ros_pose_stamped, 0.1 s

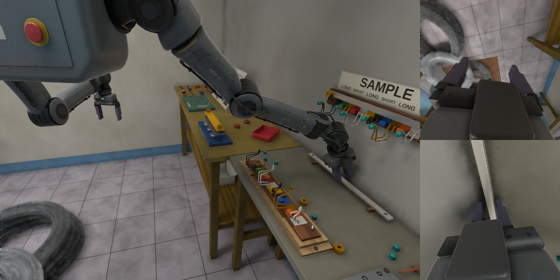R 284 -852 866, 16 -40 -90, -33 84 -43, 29. L 505 237 956, 0 0 -100, 0 -100 0, 94. Base. Camera -493 -440 1387, 88 13 -46, 15 -99 0
right_pose: {position: {x: 0.2841, y: -0.8523, z: 0.8657}, orientation: {x: -0.182, y: 0.958, z: -0.218, w: 0.041}}
right_gripper: {position: 0.0295}
left_pose: {position: {x: 0.5052, y: 0.2373, z: 0.9563}, orientation: {x: 1.000, y: 0.000, z: 0.000, w: 0.001}}
left_gripper: {position: 0.0940}
base: {forward: 0.0000, left: 0.0000, turn_left: 0.000}

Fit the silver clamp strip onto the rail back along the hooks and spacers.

right_pose: {position: {x: 0.2846, y: -0.8520, z: 0.8637}, orientation: {x: -0.182, y: 0.958, z: -0.217, w: 0.042}}
left_pose: {position: {x: 0.5050, y: 0.2384, z: 0.9565}, orientation: {x: 1.000, y: 0.000, z: 0.000, w: 0.000}}
base: {forward: 0.0000, left: 0.0002, turn_left: 0.000}
